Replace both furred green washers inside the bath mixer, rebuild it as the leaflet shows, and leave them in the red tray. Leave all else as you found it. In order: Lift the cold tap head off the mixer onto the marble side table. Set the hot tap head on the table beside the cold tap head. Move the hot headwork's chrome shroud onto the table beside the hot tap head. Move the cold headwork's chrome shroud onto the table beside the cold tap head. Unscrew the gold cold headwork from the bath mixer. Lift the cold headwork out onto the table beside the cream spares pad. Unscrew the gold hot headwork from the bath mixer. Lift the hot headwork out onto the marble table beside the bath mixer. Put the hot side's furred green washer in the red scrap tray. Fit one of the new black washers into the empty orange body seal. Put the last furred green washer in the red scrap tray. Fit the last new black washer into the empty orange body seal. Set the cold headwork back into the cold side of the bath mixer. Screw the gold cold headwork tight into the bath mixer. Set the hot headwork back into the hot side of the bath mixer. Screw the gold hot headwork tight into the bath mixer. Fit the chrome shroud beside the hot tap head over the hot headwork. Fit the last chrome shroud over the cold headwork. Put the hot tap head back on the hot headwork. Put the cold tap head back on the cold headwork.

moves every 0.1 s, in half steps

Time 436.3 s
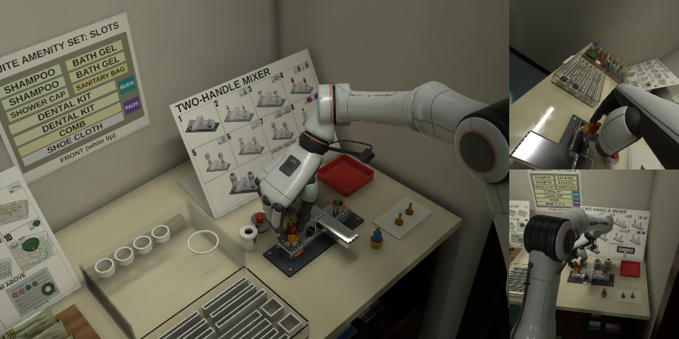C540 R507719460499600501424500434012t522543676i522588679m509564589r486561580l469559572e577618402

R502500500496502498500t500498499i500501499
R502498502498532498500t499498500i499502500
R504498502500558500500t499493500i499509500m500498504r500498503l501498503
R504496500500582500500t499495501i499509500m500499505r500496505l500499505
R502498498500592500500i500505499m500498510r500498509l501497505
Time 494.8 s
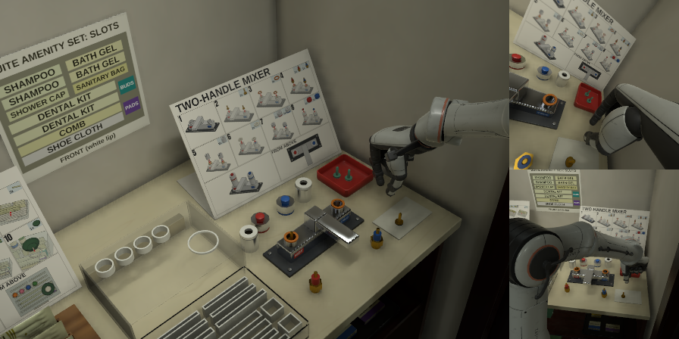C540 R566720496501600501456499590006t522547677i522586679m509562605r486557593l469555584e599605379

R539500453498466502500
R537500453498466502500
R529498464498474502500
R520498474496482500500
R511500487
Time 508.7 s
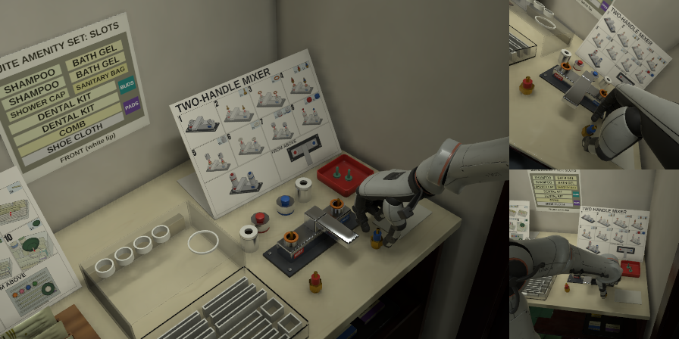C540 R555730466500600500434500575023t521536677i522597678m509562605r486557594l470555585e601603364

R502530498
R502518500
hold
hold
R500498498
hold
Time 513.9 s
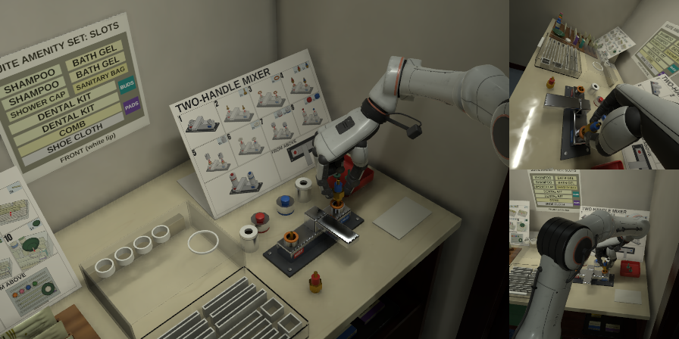C540 R535714485500600500402500480009t522545676i523587678m510563589r485561579l469560572e591616403

R502508498
R500508498
R500508498
R500508498
R502508498
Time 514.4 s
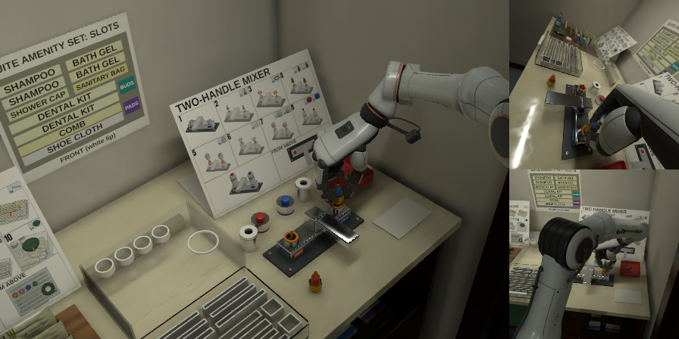C540 R535717485500600499402500480009t522545676i523587678m510563589r485561579l469560572e591616404

R502508498
R502506500
R500506500
R502498498
R502496498
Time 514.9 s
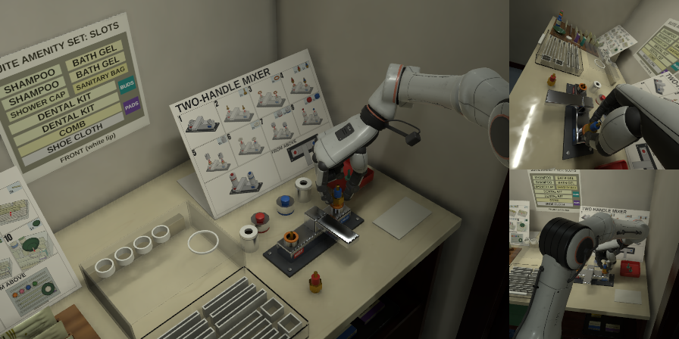C540 R535717485500600500402500480009t522546676i523587678m510563589r485561579l469560572e591616404

hold
hold
hold
hold
R498498498
hold
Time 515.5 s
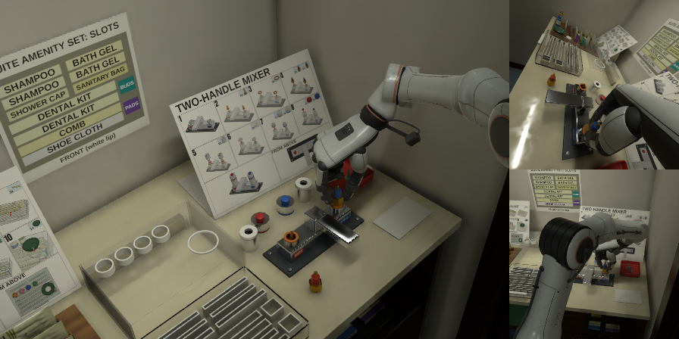C540 R535718485500600500402500480009t522546676i523587678m510563589r485561579l469560572e591616404

hold
hold
R504498498
R506498500
hold
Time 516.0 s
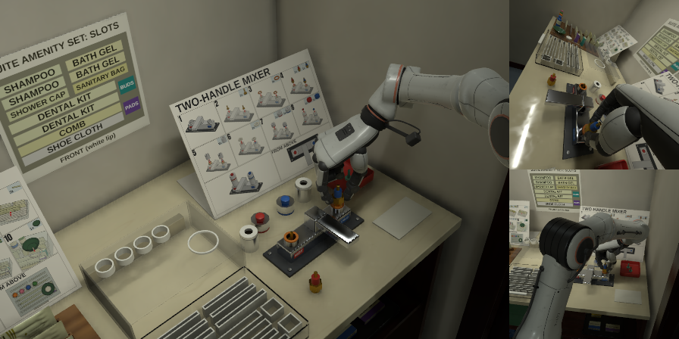C540 R535718485500600500402500480009t522546676i523587678m510563589r485561579l469560572e591616404

hold
hold
R500496498
Rt504519494
hold
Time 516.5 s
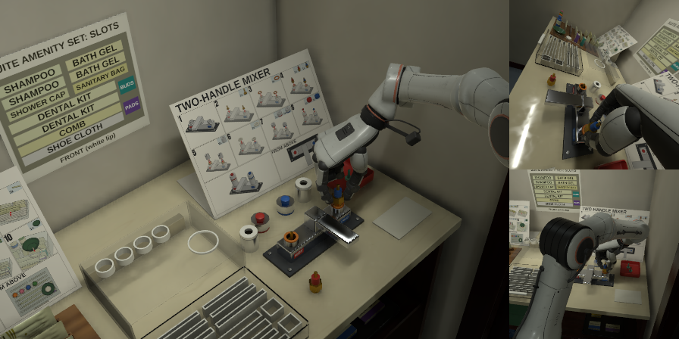C540 R535717485500600500402500480009t523546676i523587678m510563589r485561579l469560572e591616404

R500498498
hold
hold
R502496494514500503500
R503494492527500506500
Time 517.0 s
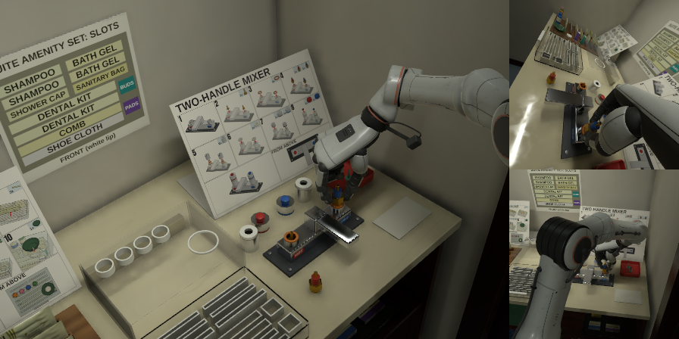C540 R535717485499600506402500480009t523546676i523587678m510563589r485561579l469560572e591615402

R503492488531500506500
R503496490529500506500
R501500492
R502502496506498502500
R500502498
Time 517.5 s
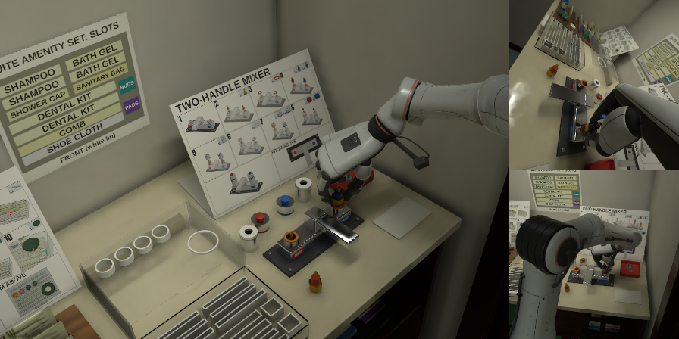C540 R535717485495597522402500480009t523546676i523587678m510563589r485561579l469560572e594610392

R502500496500500500500
R502500494
R502498494
R502498494
R502498496496500498500t501519494
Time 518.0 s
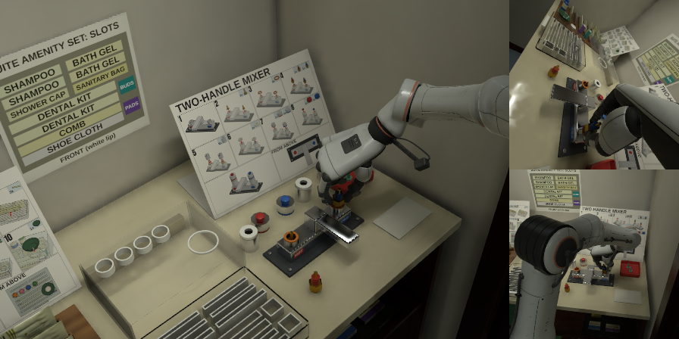C540 R535718484496598522402500480009t523546676i523587678m510563589r485561579l469560572e594610391

R502498500490500499500
R500498504486500497500
R500498506482500495500
R498498506480500496500
R498500506480500498500
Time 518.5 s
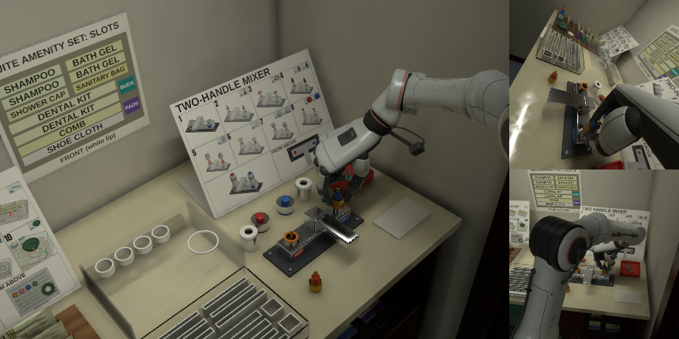C540 R535718484499600506402500480009t522546676i523587678m510563589r485561579l469560572e592613399

R500500506484500497500
R500500504490500497500
R500498502
hold
R502498500
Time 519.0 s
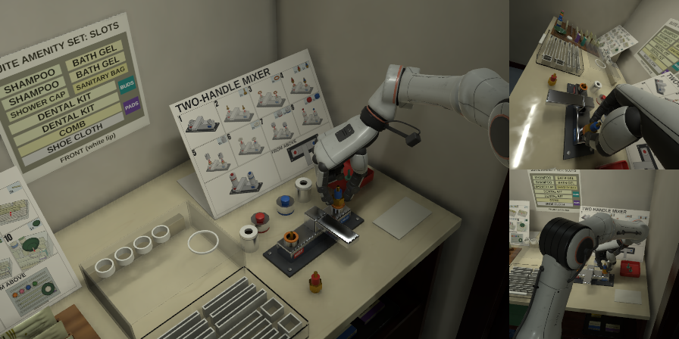C540 R535718485500600500402500480009t522545676i523587678m510563589r485561579l469560572e591616404

hold
R500498500
hold
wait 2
R502502500
R502506500
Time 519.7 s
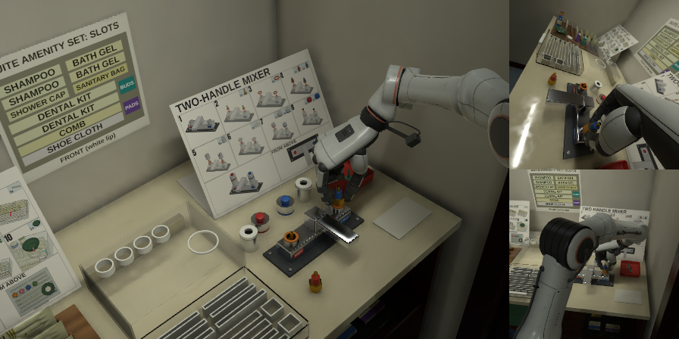C540 R535718485500600500402500480009t522545676i523587678m510563589r485561579l469560572e591616405

R500510498
R500498498
hold
hold
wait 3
R502500500500524500500
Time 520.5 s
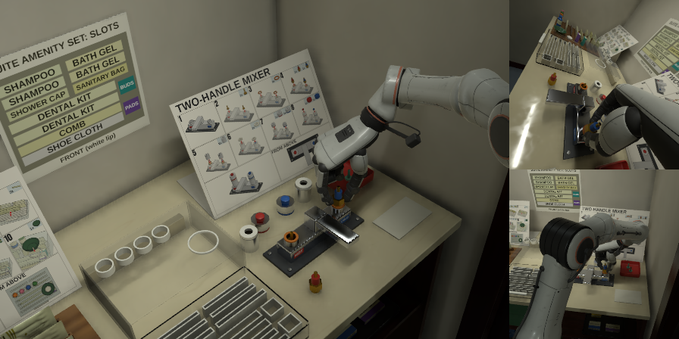C540 R535718485500600500402500480009t522545676i523586678m510563589r485561579l469560572e591616404

R500500500500548500500
R500500498502568500500
R500500498502580500500
R502500498502576500500
R502500498504562500500
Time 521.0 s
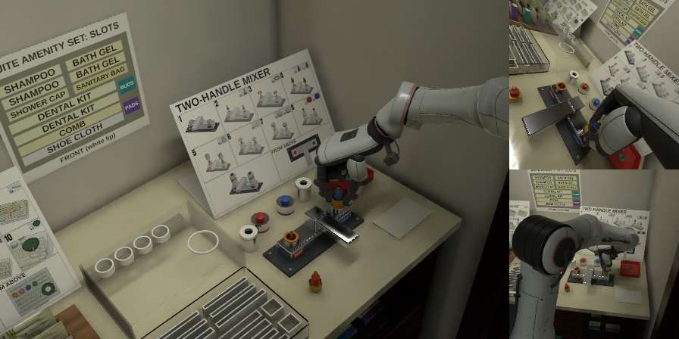C540 R535718485499600498408500540009t522545676i523586678m510563589r485561579l469560572e594609389

R500500498504552498500
R500500498502550498500
R502500498502542498500
R502500498502534498500t504520494
R502500498502530498500
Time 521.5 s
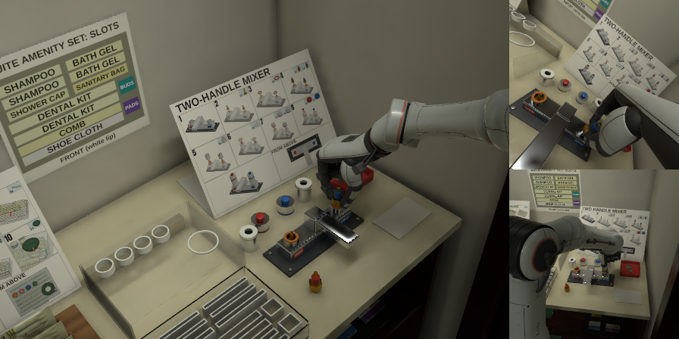C540 R535718485499600499436500577009t522545676i523586678m510563589r485561579l469560572e594606379

R502502498502528498500
R502500498502530498500
R500500498500530498500
R500502498500528498500
R500502498500530498500
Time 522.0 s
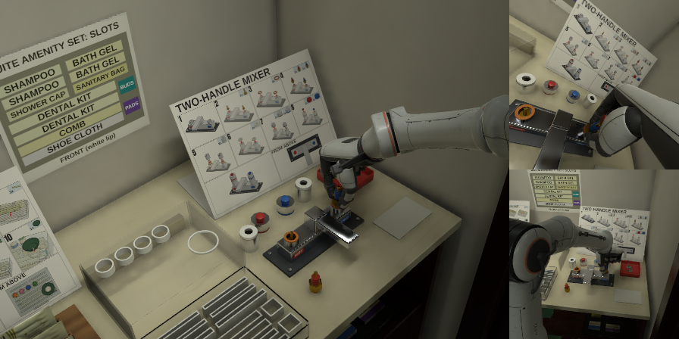C540 R535718485499600500457500590009t522545676i523586678m510563589r485561579l469560572e594605376

R502500498500530498500
R502500498500530498500
R502502498500530498500
R500502498500532496500
R500500498500532496500
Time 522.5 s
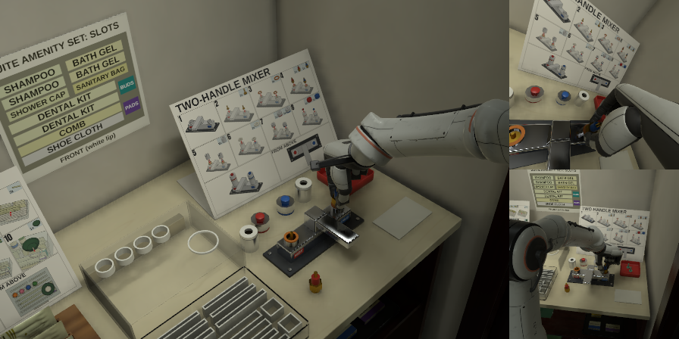C540 R535718485499600500485500599009t521545676i523586678m510563589r485561579l469560572e592605376

R502502498500540498500
R502502500500558498500
R502502500500572498500
R502502500500580496500
R502502500498590496500
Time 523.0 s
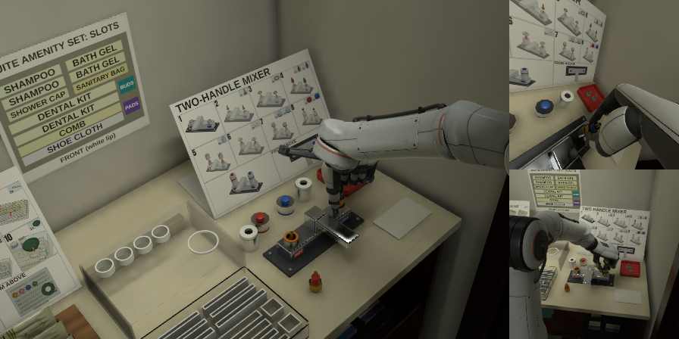C540 R535718486499600501541500591009t522545676i523586678m510563589r485561579l469560572e585608381

R500502500498596496500
R502500500498600496500
R502502500498602498500
R502502500496600498500
R502500500496600498500
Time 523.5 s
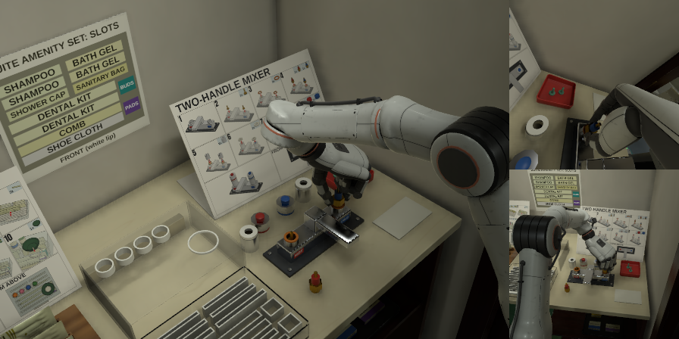C540 R535719486500600502598500522009t521545676i523586678m510563589r485561579l469560572e568620399

R502502500496598500500t505520494
R500502498496588500500
R500500498496568500500
R500502500498542502500
hold
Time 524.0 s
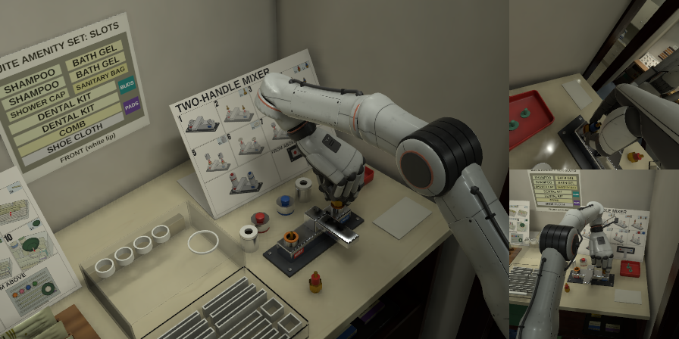C540 R536719486501600501589500454009t522545676i523587678m510563589r485561579l469560572e563634414

hold
R500496500
R500492500
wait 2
Rt504515496i502485495
R502496500t501505499i500495499
Rt500499500i500501500
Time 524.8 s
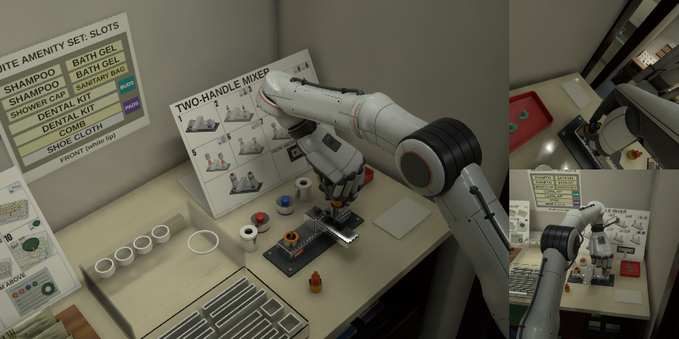C540 R536718486500600500588500453010t521544676i522588678m510563589r485561579l469560572e563634414

R500496498498496500500t500499500i500501500
R500498498498476500500t500499500i500502500
R500500496500450500500t500498500i500502500
R500498496500424502500t500494500i500506500m500499503r500499502l500499502
R500498496500404502500t500492500i499507500
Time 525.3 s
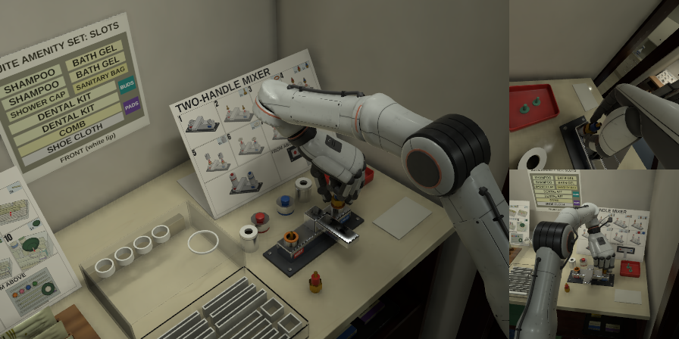C540 R535719486500600499599500486016t522541677i522592679m510563590r485561580l469559573e564628407

R500496498502398500500m499499510r500497508l501497507
R500496496502400500500t500499500i499502499r500498505l501499504
R500496496502400502500m500497507r501496506l501498507
R502498498502400502500i500499500m500499505r501498505l501499506
R502498498502400502500l501498504
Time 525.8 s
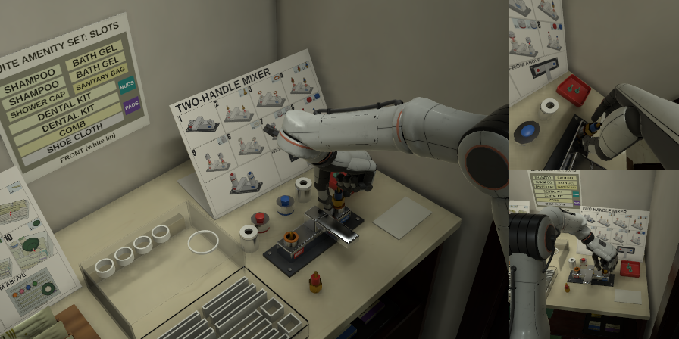C540 R535719486501600499561500579022t522536677i521598678m509560602r487556590l470556583e581609384

R502498496500404502500i500499500m500501503r500500502l501500502
R502496496502412502500r499501502
R504496498502430504500m500501502l500500501
R504496498500448504500r500501502
R502498500500456504500
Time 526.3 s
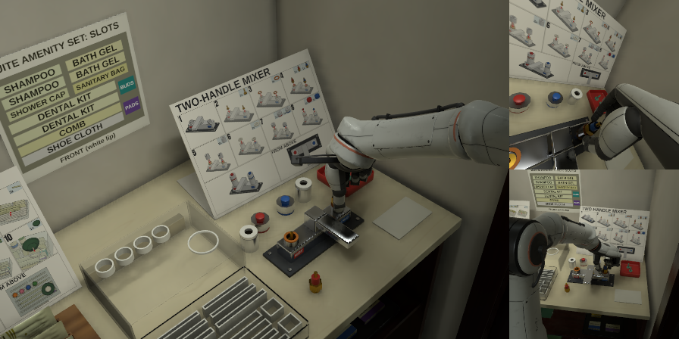C540 R535719485501600499501501600022t522536677i522597678m509561604r486557593l470555584e590606377

R502498500500458502500m500501501
R504498500500458502500
R504498500500464504500
R504498500500468504500
R502498500500470502500
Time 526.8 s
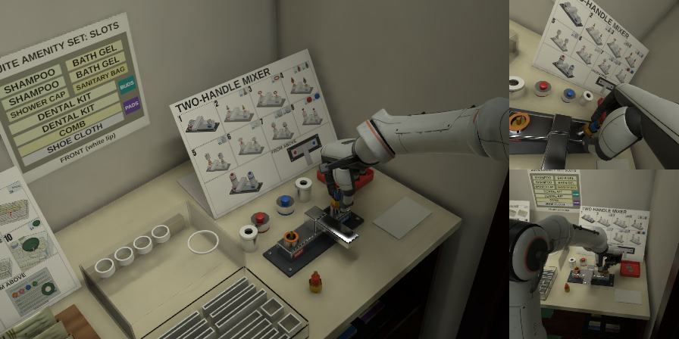C540 R535719485501600500466501594022t522536677i522597678m509562605r486557594l470555585e593605376

R502498500500472502500
R502498500500472502500
R502498500500470502500
R502500500500468502500
R500500500498466502500
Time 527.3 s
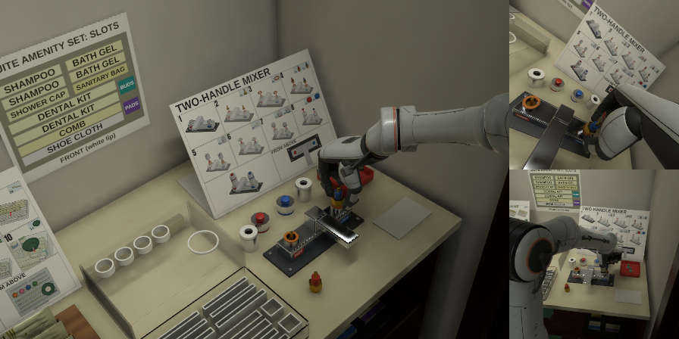C540 R536719485501600501441500580022t522536677i522597678m509562605r486557594l470555585e594605378

R500498500498464502500
R500498500498462502500
R500498500498460502500
R500498500500460502500
R500500498498452502500
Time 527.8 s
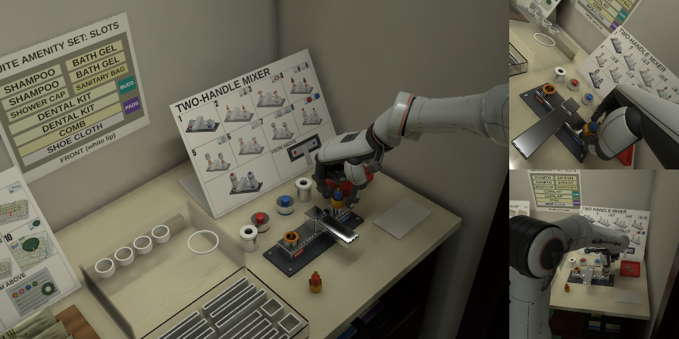C540 R535719486501600501416500554022t522536677i522597678m509562605r486557594l470555585e594607384

R502500498498434502500
R502500500498422502500t500501500i500498500
R500500500498412502500
R500500500496406500500t500507499i501493499m500500498r500500498l501501498
R502500500496414500500t500504500i500495500m499500500r499500500l501500500
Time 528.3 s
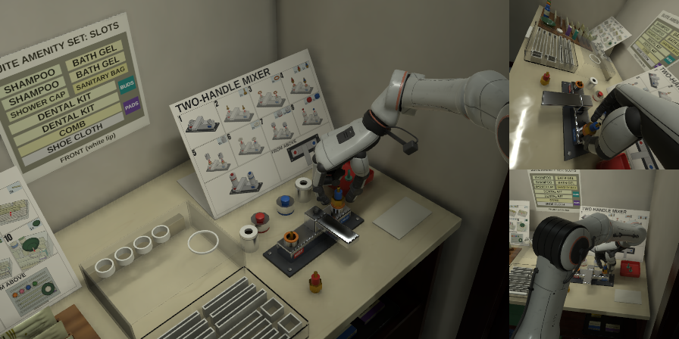C540 R535719485500600502402501482018t522539676i522594678m509562605r486557593l470556584e591616403

R502500500494428500500t499503500i499496500l500500501
R502500498494452500500t499502500i499497500r500500501
R500500498496480498500t500503500i500495500
Rt500503500
Rt500503500i501500500l501500500
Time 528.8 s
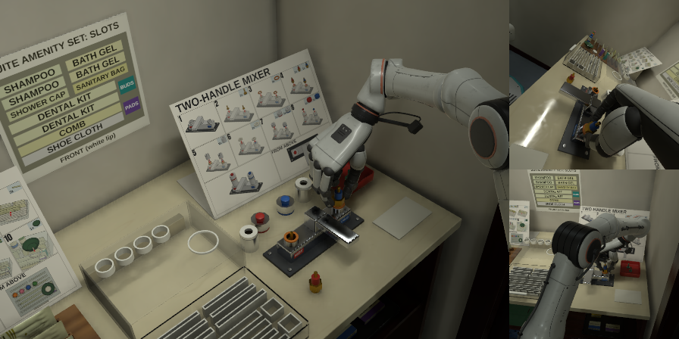C540 R535719486500600501415500447011t521543676i522589678m509562605r486557594l469555585e587623413

Rt501503499i501495498l501500499
Rt501511497i501488496m500500496r500501497l501501497
Rt502517495i502481494r500500496l501500496
R502498500500516500500t502518494i503481494m500500495r500500496l501500496
R502498500500540500500t502518495m500500495r500500496l501501496
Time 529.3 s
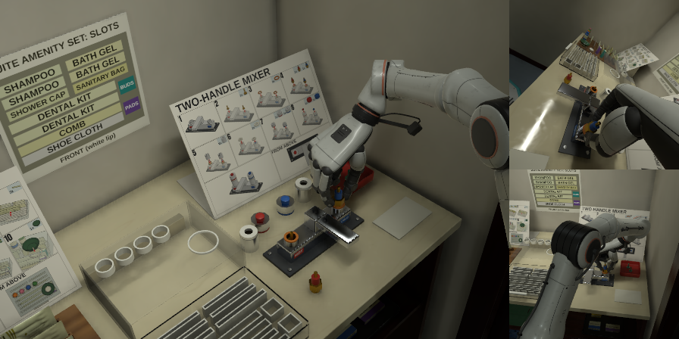C540 R535719486500600499410500456008t521545676i523586677m509562600r486557589l470556580e588622412

R504498500500564500500r500500496l501501496
R504498500502586500500m500500496r500501496l500501497
R504498498504594500500m500500496r499501496l500500497
R504498498504588500500m500500496r499501496l500501497
R504498498504582500500t503518495m500500496r500501496l500501497
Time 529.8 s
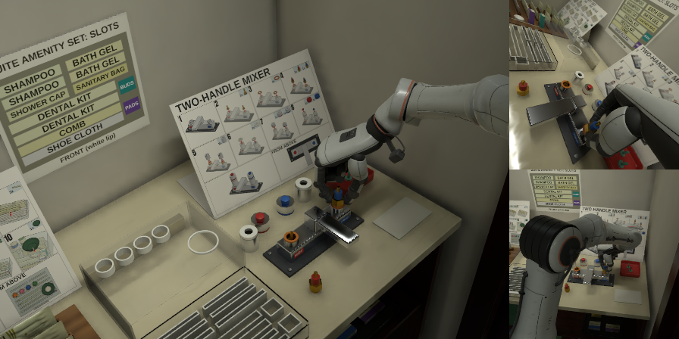C540 R535719486500600498408501539008t520545676i523586678m509562593r486558582l469558574e593609390

R504498498504572500500t504518495m500500496
R502498496504552500500m500501497r500502498l500501498
R502498496504542500500
R502498496502540498500
R502498498502540498500m500501499r499502499
